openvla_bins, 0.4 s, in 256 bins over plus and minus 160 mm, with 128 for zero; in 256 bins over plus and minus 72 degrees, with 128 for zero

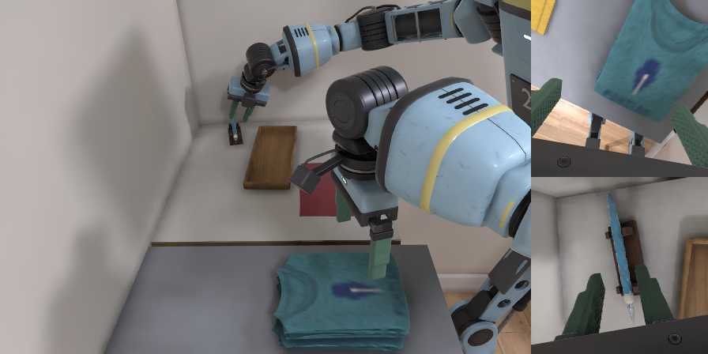R -79 -183 1318, -32 58 75, 95 16 28, 32. L 131 87 619, 8 83 56, -21 -53 82, 110. Base. Camera 656, -8 -83 -56

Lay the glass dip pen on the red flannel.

128 127 130 128 128 129 74 128 128 128 128 128 128 255 128 128 128
